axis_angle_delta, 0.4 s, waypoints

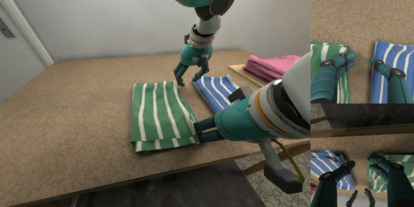R 361 -86 826, 41 5 -91, -38 92 -12, 32, tips 0 -25 145, 12 24 147, -12 24 146. L 564 -16 842, 33 1 -94, 38 -92 12, 32, tips 0 25 145, 12 -24 147, -12 -24 147. Base. Head 14 43. Camera 188 21 1049, 71 18 -68, 25 -97 0

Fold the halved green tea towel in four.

right position: -0.6 -0.8 -0.2; rotation: -0.94 0.35 -0.03 0.2; gripper: 3.3; thumb: 0.0 0.0 0.0; index: 0.0 0.0 0.0; middle: 0.0 0.0 0.0
left position: 0.0 0.0 0.0; gripper: 3.3; thumb: 0.0 0.1 0.0; index: 0.0 0.0 0.0; middle: 0.0 -0.1 0.0
base: 0.0 0.0 0.0
